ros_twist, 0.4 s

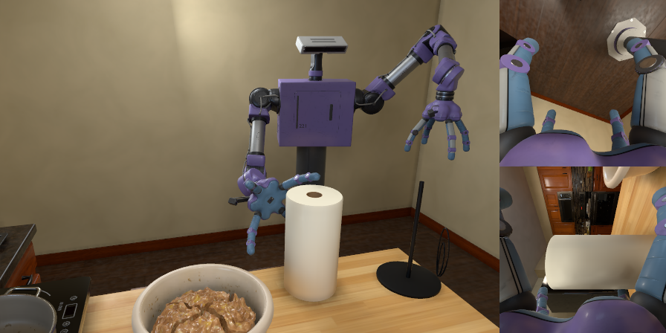R 877 -199 205, 94 35 -1, -25 67 -70, 195, tips 0 -137 159, 138 0 162, -2 139 161, -138 0 162. L 444 406 283, 0 0 -100, 0 -100 0, 195, tips 0 110 179, 110 0 179, 0 -110 179, -110 0 179. Camera 1822 -281 654, -95 -2 -31, -2 100 0

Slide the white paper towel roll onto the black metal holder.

right_twist: {linear: {x: -0.024, y: 0.001, z: -0.004}, angular: {x: 0.01, y: -0.01, z: 0.05}}
right_gripper: {position: 0.195}
right_thumb: {thumb_x: 0.000, thumb_y: 0.000, thumb_z: 0.000}
right_index: {index_x: 0.000, index_y: 0.000, index_z: 0.000}
right_middle: {middle_x: 0.004, middle_y: -0.002, middle_z: 0.001}
right_ring: {ring_x: 0.000, ring_y: 0.000, ring_z: 0.000}
left_twist: {linear: {x: 0.000, y: 0.000, z: 0.000}, angular: {x: 0.00, y: 0.00, z: 0.00}}
left_gripper: {position: 0.195}
left_thumb: {thumb_x: 0.000, thumb_y: 0.000, thumb_z: 0.000}
left_index: {index_x: 0.000, index_y: 0.000, index_z: 0.000}
left_middle: {middle_x: 0.000, middle_y: 0.000, middle_z: 0.000}
left_ring: {ring_x: 0.000, ring_y: 0.000, ring_z: 0.000}
